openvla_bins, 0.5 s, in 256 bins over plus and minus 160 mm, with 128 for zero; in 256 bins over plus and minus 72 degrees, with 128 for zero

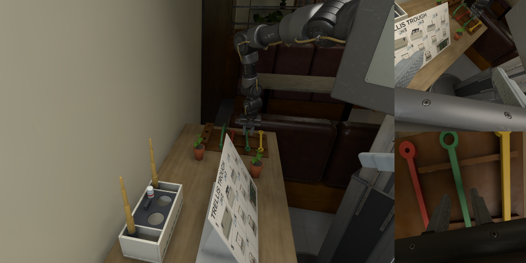R 291 6 1287, 4 71 71, 99 8 -13, 31. L 306 20 332, -11 7 99, 92 -36 13, 110. Camera 695, 0 -87 -49

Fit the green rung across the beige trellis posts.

129 141 142 128 128 128 72 128 128 128 128 128 128 255
